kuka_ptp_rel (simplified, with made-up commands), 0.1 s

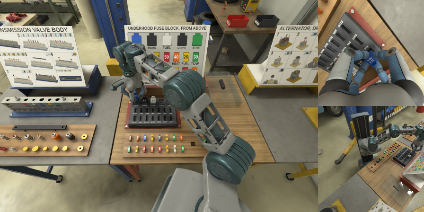R joints -20 -53 47 52 -1 81 45, 355 543 105, 0 0 -100, 87 50 0, 22, tips 0 -20 157, 20 0 156, 0 21 157, -21 0 157. Torso joints 574. Base. Head 29 54. Camera 4 199 675, 51 28 -81, 48 -88 0

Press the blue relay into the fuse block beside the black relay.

GRIP(7.7)
